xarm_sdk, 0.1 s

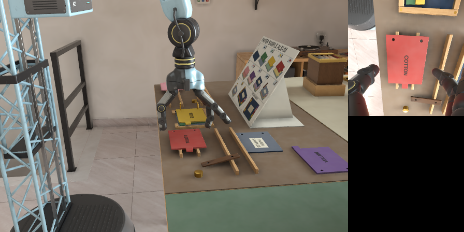R 556 -349 71, 0 0 -100, 100 7 0, 117, tips 0 -72 176, 30 123 159, 0 69 178, -30 124 157. Camera 526 -1330 448, -1 94 -34, 100 -1 -3
arm.set_servo_cartesian([556.2, -348.6, 71.5, -179.9, 0.0, 94.0])
arm.set_gripper_position(655)
arm.move_thumb(0.0, -71.7, 176.2)
arm.move_index(30.3, 122.8, 158.8)
arm.move_middle(0.0, 69.0, 178.1)
arm.move_ring(-30.3, 124.2, 157.2)

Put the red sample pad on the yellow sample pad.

arm.set_servo_cartesian([556.7, -347.3, 66.3, -179.9, 0.1, 94.0])
arm.set_gripper_position(658)
arm.move_thumb(0.0, -72.7, 176.2)
arm.move_index(30.3, 125.0, 156.7)
arm.move_middle(0.0, 69.1, 178.1)
arm.move_ring(-30.3, 124.3, 157.1)
